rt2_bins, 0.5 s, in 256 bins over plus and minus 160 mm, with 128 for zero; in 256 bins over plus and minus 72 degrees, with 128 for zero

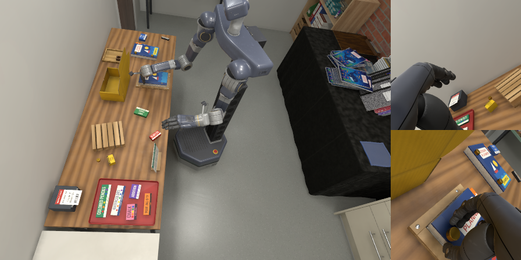R 469 -314 53, -1 0 -100, -6 -100 0, 31, tips 15 25 124, 22 70 125, 7 73 125, -10 40 64, -22 40 57. L 439 300 329, 56 -14 -82, -79 20 -57, 96, tips 15 12 123, 21 -106 124, 4 -106 125, -13 -107 122, -28 -104 102. Base. Camera 673 878 1322, -29 -45 -85, -93 34 14

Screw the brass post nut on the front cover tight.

0 127 128 128 129 127 213 166 128 128 128 129 128 128 128 128 128 128 128 129 128 128 129 128 128 128 128 128 128 0 128 128 128 128 128 128 128 128 128 128 128 128 128 128 128 128 128 128
